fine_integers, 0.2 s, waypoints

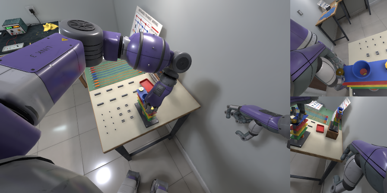R 327 -248 202, -7 16 -98, 91 42 0, 30, tips 16 16 107, 16 78 108, 6 44 74, -10 40 66. L 345 57 168, 0 1 -100, 90 -43 -1, 16, tips 15 -30 124, 24 -61 125, 5 -60 125, -10 -43 56. Base. Camera 94 19 605, 56 16 -82, 27 -96 0
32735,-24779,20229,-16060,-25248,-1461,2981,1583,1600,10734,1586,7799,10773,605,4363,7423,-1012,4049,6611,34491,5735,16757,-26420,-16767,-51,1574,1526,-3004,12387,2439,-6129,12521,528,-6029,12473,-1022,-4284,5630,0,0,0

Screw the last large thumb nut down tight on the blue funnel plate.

32703,-24757,20172,-16061,-25248,-1456,3018,1523,1578,10687,1570,7809,10775,608,4397,7325,-1012,4049,6621,34524,5843,16774,-25054,-18891,14,267,1523,-3054,12388,2442,-6136,12526,535,-6040,12481,-1018,-4202,5683,7,-28,2
